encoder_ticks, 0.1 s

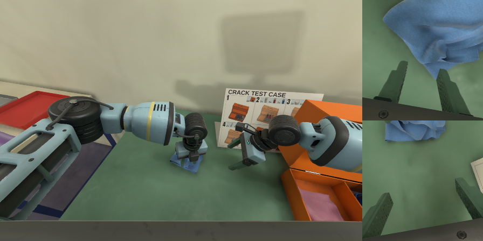R joints 93 65 -89 124 87 -59 -20, 403 -207 100, 11 42 -90, 97 -23 1, 90. L joints 103 6 -102 93 -91 81 -78, 396 -30 62, -6 6 -100, 24 -97 -7, 43. Torso joints 476. Base. Head 0 44. Camera 148 0 550, 72 0 -70, 0 -100 0
3109,2790,1037,3457,3037,1375,1818,90,3222,2112,885,3105,1011,2973,1158,43,476,0,0,2048,2049,2549

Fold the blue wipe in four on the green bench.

3109,2790,1037,3457,3037,1375,1818,90,3221,2109,886,3088,1026,2977,1256,40,476,0,0,2048,2049,2550
